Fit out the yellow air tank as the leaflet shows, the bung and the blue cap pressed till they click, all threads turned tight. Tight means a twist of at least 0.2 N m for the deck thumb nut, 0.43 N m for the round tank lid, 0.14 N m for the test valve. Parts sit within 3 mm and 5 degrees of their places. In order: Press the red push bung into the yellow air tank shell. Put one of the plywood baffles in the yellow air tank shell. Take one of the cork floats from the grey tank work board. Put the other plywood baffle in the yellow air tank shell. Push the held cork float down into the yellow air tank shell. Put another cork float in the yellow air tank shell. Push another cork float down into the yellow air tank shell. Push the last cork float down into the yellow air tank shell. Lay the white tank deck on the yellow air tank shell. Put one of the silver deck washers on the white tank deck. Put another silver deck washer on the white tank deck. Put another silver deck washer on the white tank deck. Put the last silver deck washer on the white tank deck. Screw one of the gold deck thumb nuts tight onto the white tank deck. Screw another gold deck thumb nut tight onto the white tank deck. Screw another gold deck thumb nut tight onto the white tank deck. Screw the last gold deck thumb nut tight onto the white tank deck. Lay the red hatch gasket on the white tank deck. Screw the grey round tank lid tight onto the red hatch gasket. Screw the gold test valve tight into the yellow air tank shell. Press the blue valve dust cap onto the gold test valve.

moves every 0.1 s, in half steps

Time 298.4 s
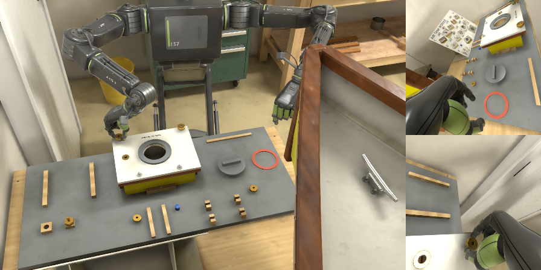C544 R430737492500600499406500533009t517531624i515565625m507545562r490543556l478542551e400672532 L569724503500600500567500574022t515479624i515427625m507457574r490460566l479461560e615677589

Rt500508498i501490497 L498498501
R500498503500494500500t500504499i500494499e501492502
R497500507502476499500t500501500i500498500e500472507 L498498501
R495500511502452499500t500499500i500501500
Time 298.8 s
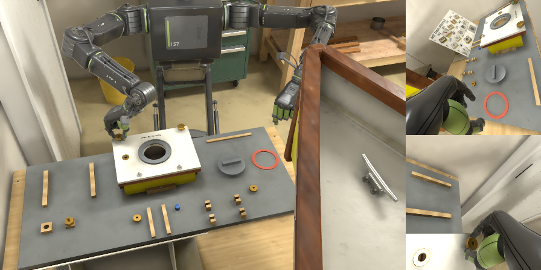C544 R430737492500600500403500526010t517530624i515566625m507545562r490543556l478542551e400669533 L569724503500600500567500574022t515479624i515427625m507457574r490460566l479461560e614677589

R494500509500426500500t500497500i501503500
R493500505500404500500i501504500e453482530
R494498502500392500500i500502500e440486539
R496498501500388500500
